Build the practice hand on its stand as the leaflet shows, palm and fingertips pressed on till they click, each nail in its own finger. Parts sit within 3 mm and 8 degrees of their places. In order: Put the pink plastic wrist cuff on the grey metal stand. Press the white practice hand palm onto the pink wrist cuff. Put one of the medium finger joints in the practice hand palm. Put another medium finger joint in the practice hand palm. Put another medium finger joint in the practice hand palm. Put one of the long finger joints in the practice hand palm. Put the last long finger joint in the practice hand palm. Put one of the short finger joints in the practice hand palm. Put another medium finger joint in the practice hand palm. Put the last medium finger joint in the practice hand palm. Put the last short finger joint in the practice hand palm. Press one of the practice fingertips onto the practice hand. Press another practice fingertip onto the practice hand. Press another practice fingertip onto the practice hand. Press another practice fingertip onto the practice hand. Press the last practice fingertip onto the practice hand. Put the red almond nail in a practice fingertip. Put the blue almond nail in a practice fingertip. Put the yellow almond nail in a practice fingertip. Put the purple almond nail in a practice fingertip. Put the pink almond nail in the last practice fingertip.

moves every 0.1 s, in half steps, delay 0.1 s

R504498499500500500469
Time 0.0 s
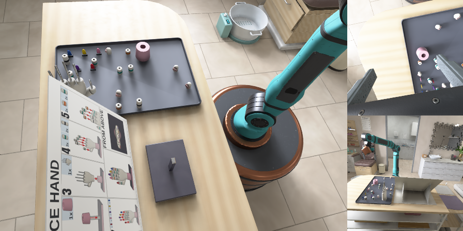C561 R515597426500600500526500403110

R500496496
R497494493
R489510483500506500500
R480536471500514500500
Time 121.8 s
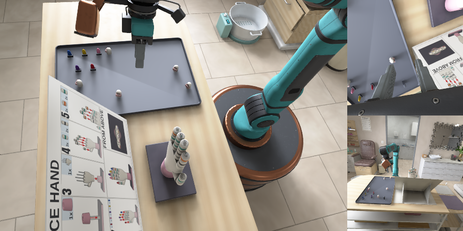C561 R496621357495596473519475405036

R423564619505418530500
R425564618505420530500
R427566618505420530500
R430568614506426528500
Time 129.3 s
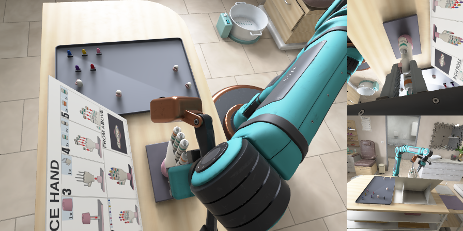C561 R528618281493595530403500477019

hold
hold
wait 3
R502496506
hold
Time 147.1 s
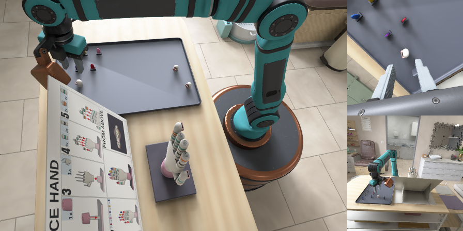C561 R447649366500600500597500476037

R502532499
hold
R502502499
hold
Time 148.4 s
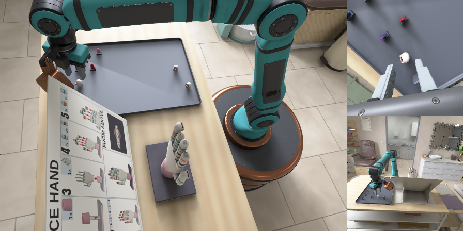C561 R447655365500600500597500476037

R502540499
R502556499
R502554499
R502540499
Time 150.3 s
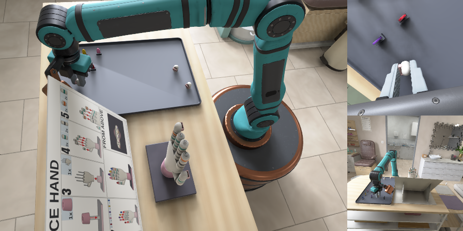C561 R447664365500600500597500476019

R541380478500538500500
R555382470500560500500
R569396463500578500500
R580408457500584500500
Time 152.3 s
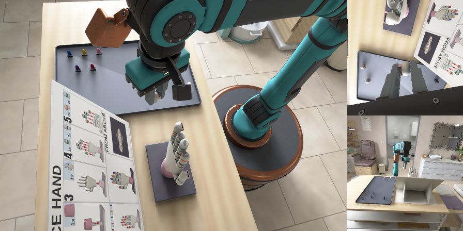C561 R511605316500600501419500442019

R565474413499554498500
R557490425499534498500
R539508451499516498500
R522520474
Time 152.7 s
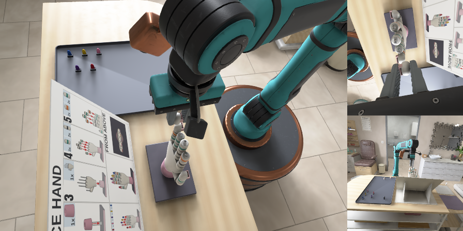C561 R522600301500600500403500474019

R508516493
hold
hold
hold
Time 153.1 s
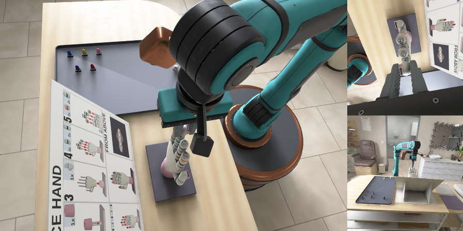C561 R524603298500600500403500477019

hold
R503498501500502500500
R503502501
R501508504
R501516504
R501520504501498502500
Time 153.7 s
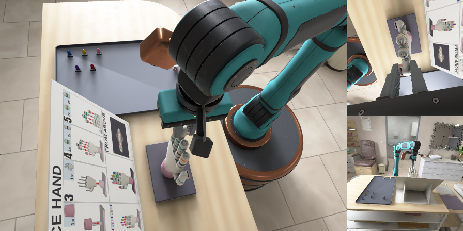C561 R524604298500600500402500478019

R501522504
R503524501
R503524501
hold
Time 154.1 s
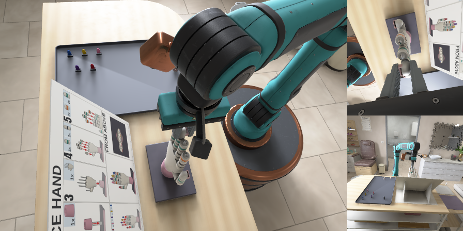C561 R524607298499600500403499477019

R503508501
R503500501
R503494501
hold
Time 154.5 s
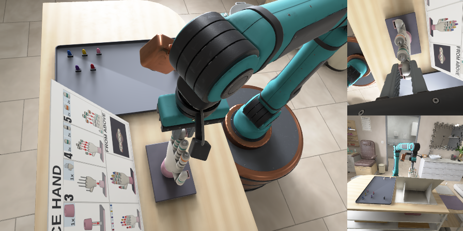C561 R524608298499600500403500477019

hold
hold
R503494501499500498518
hold
hold
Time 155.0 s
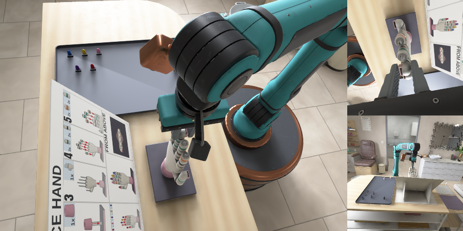C561 R524608298500600500403500477033

hold
R501488502
R501470502
R501456504
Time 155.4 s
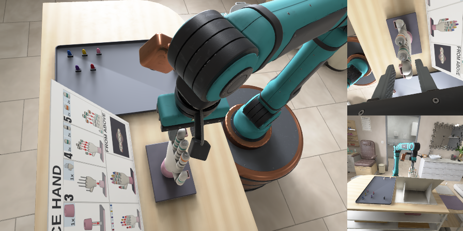C561 R524607298501600500403501477037

R502450510
R504464526500498500500
R505486554500496500500
R508512583500490500500
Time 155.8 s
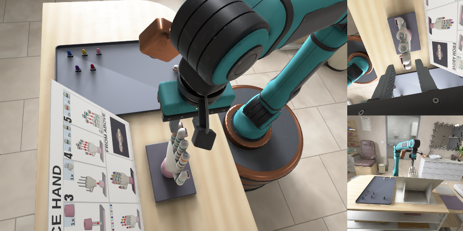C561 R524600301501600500403501476037

R510534605498480501500
R510548616499472503500
R510554621501466502500
R510558621501466502500
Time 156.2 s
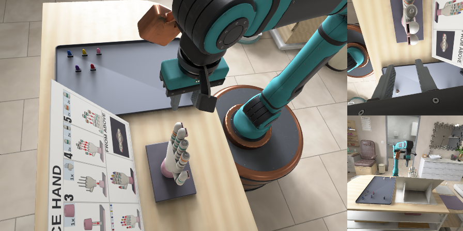C561 R525606317500600499406500465037

R510560621503466501500
R509562619501466502500
R511562618501464502500
R508564617501464502500
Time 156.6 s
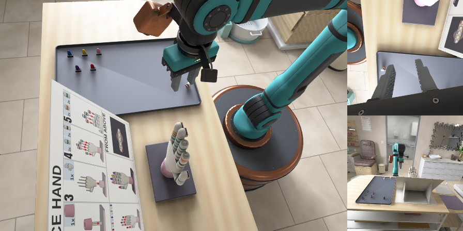C561 R526616337500600499416500446037

R511564618503464501500
R510566616503466501500
R510566616503466501500
R509570614500466500500
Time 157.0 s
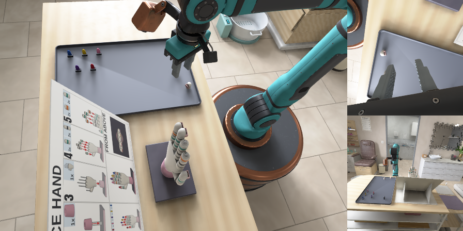C561 R528628357500600500429500430037

R509570614501464502500
R509572612501466502500
R509574608503468501500
R506574594503476501500
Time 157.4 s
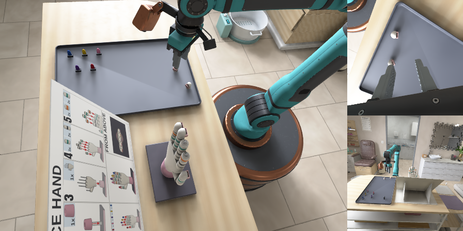C561 R529640376500600499445499417037

R506570577503484501500
R505560552
R504546528
R502528512
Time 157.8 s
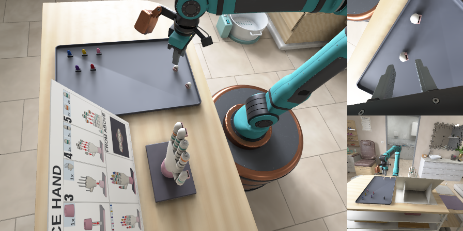C561 R530653389500600500453500412037

R501514504
hold
hold
hold
R500520500
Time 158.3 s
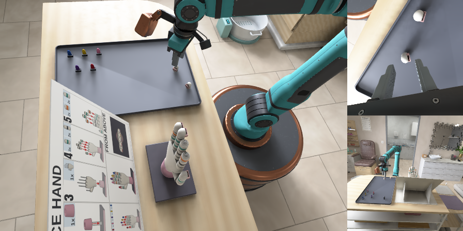C561 R530655390500600500453500412037

R500542500
R500558500
R502556499
R502540499
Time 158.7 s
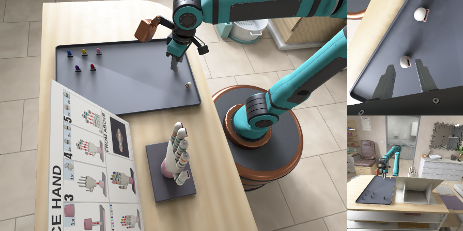C561 R529663390500600500453500412037

R503526501
R503512501
hold
R502500499
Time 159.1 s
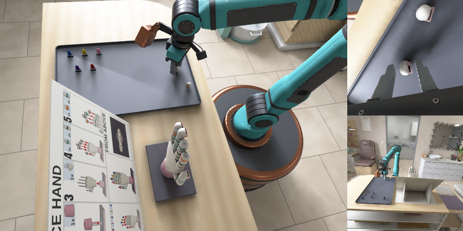C561 R529667390500600500452500412037

R502498499500498500473
hold
hold
hold
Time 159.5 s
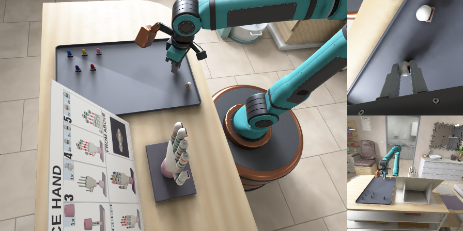C561 R529667390500600500453500412019

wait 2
R502494499
R501478497
R502458493
R503428480500494500500
R505404462500484500500
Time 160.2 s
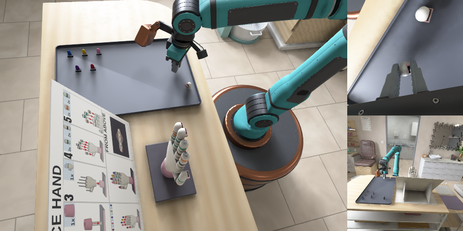C561 R529664389500600500453500412019

R507390440500462500500
R509388422500440500500
R510394408497424499500
R511400400497418499500
